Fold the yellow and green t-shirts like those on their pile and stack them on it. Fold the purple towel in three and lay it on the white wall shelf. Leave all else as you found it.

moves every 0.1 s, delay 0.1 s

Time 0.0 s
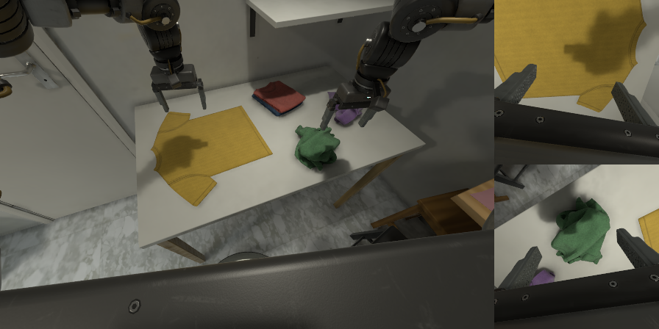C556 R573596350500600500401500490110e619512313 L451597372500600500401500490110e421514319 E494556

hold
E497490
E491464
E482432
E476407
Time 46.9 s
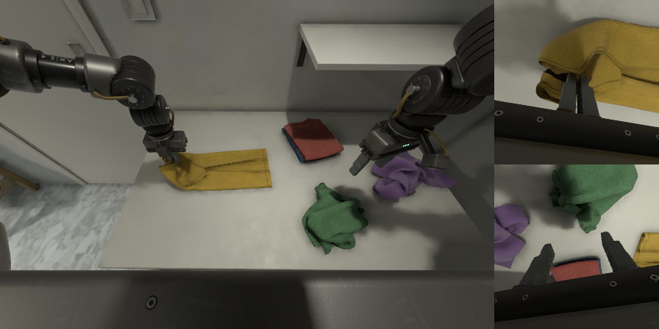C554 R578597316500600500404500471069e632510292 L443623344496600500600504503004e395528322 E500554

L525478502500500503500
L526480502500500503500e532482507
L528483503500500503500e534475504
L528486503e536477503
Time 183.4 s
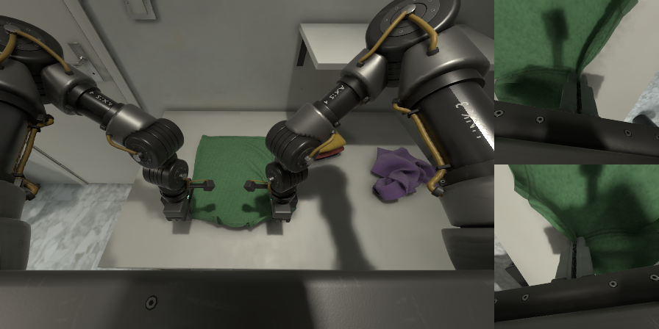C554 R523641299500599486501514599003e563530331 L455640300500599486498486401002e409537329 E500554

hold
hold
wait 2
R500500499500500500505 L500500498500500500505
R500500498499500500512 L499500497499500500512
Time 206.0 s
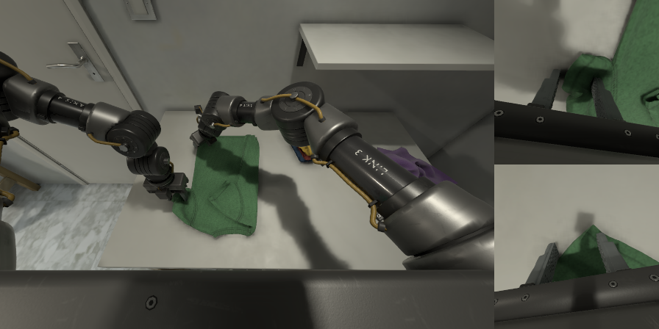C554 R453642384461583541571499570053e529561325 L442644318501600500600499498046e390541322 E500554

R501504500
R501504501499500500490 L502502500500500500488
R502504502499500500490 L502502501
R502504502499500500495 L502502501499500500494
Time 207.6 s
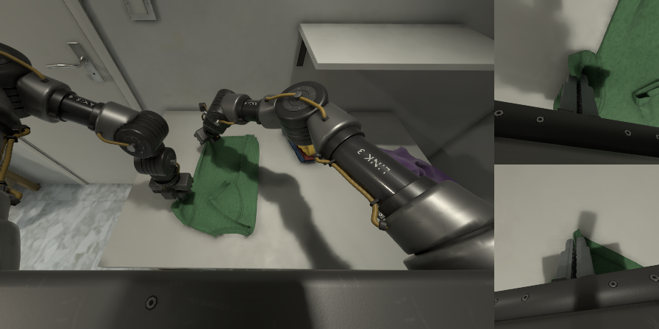C554 R456642387461583540571500570003e531561326 L446644318500600501600500499003e395541325 E500554

R503504503
hold
R502504502
hold
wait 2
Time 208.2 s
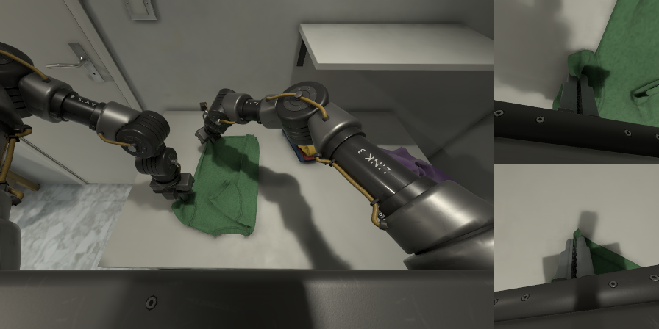C554 R457642388460583540571500570003e531561326 L446644318500600501600500499003e395541325 E500554

R503501501 L503495500499500501500
R504498501 L506487500499500502500
R506494501 L510480501500500503500e519478505
R507490501 L512476500500500504500
R508489500 L516476499500500504500
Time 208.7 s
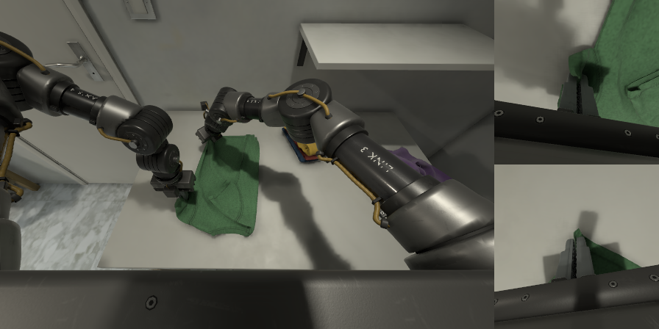C554 R458641387461583540572500570003e534559327 L449638318498600500600502499003e402534326 E500554

R508490499 L519477499500500504500
R510491500 L522479500500500504500
R511491500 L525482500499500503500
R513492500 L528485500499500504500
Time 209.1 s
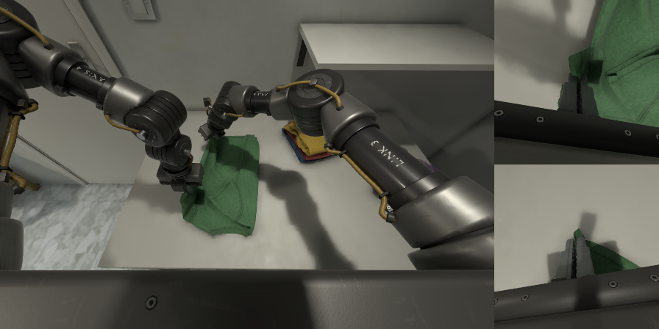C554 R462637387461583540572500570003e539555329 L457629317492600500600508499003e415526328 E500554

R514494500 L529488499500500504500
R515497500 L530494500500500504500e543490503
R514498500 L531499500500500504500e542496503
R514500500 L531503500500500504500e541502503
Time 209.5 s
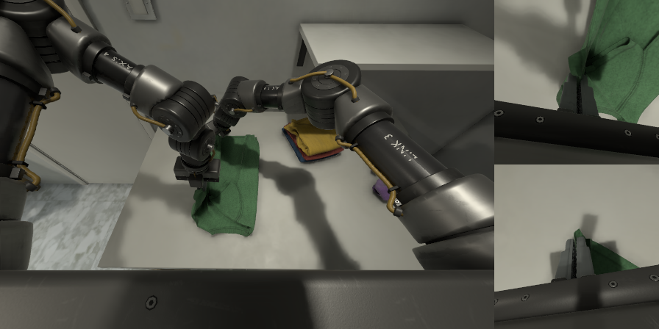C554 R468635387461583540572500570003e545553331 L469625318487599500599513499003e431522329 E500554

R513501500 L530507499500500503500e540507502
R513503500 L528512499500501504500
R511505500 L525518500500501504500
R510507500 L521521500501500504500
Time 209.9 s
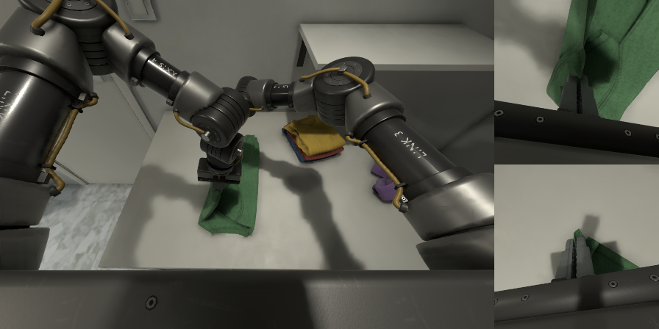C554 R473636387461583540572500570003e550553332 L481629317481598500598519498003e448527330 E500554

R508508500 L516522500501500503500
R505508500 L511521499500500503500
R504507500 L508518500500500502500
L504510500
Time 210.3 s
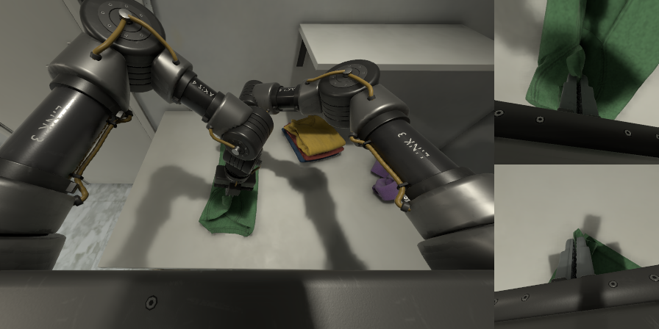C554 R476639387461583540571500570003e552555332 L487638317477597500597523498003e457534330 E500554

hold
hold
hold
L500500500
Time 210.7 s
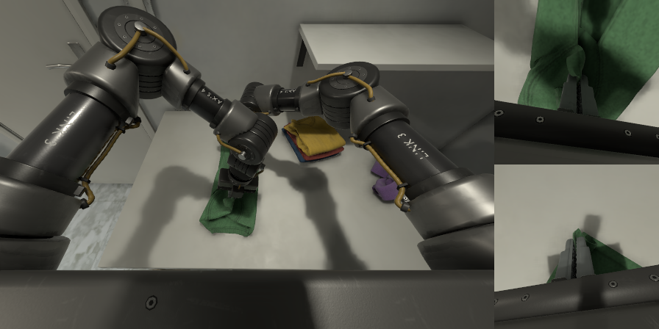C554 R476639387461583540572500570003e553555332 L488639317476597500597524498003e458535330 E500554

L500500500500500501500
hold
hold
hold
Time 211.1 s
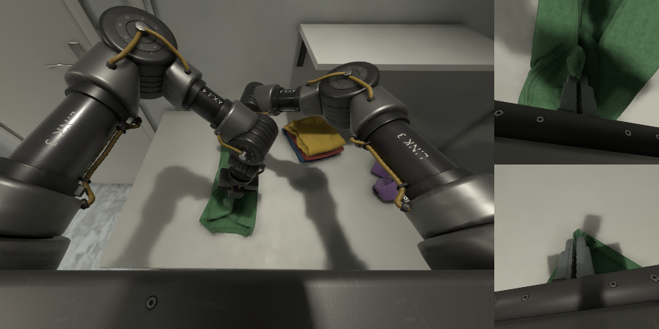C554 R476639387461583540572500570003e553555332 L488639317476597500597524498003e458535330 E500554

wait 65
R505498500 L501500499
R510496500
R514495500 L502501498
R516496500
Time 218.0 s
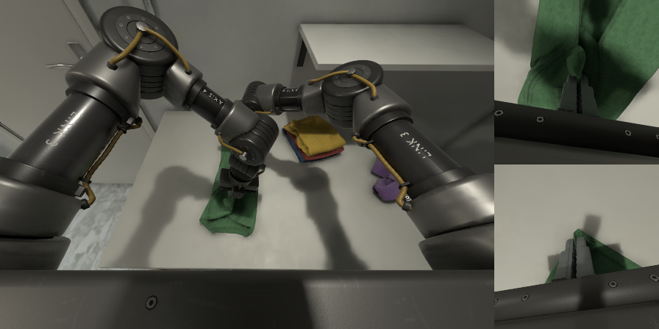C554 R479638387461583540572500570003e556554333 L488639317476597500597524498003e459535330 E500554

R517499500 L501501499
R518503500 L501501499
R516505499 L501502498
R513505499 L501502498
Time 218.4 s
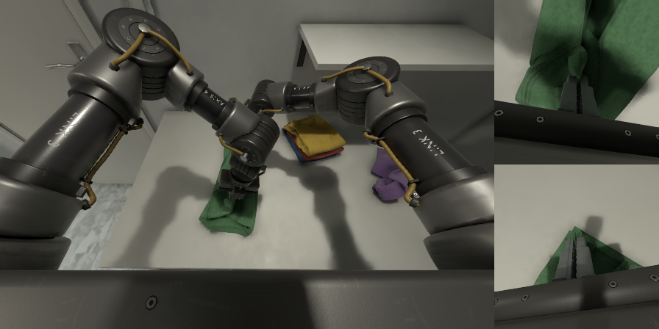C554 R486638387461583540572500570003e563553333 L489640316476597500597524498003e459536330 E500554

R507503500
hold
R500501500
hold
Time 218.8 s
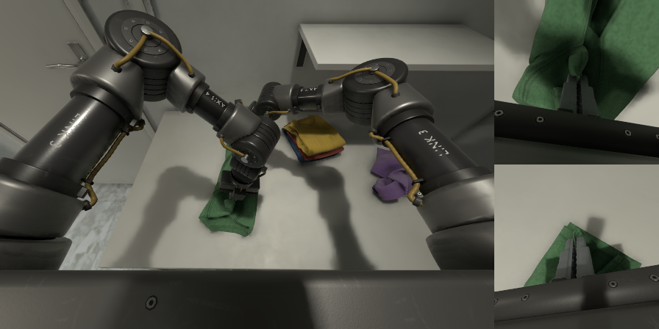C554 R488640387461583540572500570003e565554333 L489640316476597500597524498003e460536330 E500554

R500500500
hold
R499498500 L500499500
R497493500 L499497500
R495487500 L497495500
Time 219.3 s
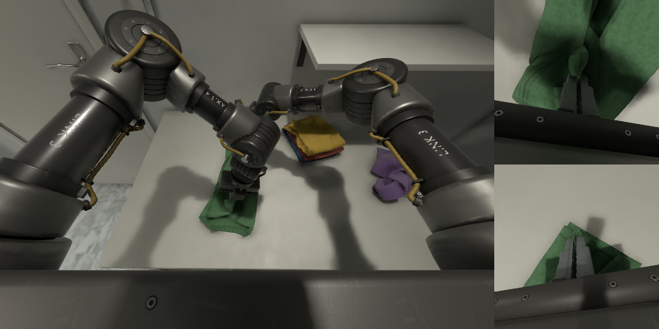C554 R488639387461583540572500570003e564553333 L489640316476597500597524498003e459536329 E500554

R492482500 L495493500
R489479500 L494492500
R486480500 L494492499
R483481500 L493491499
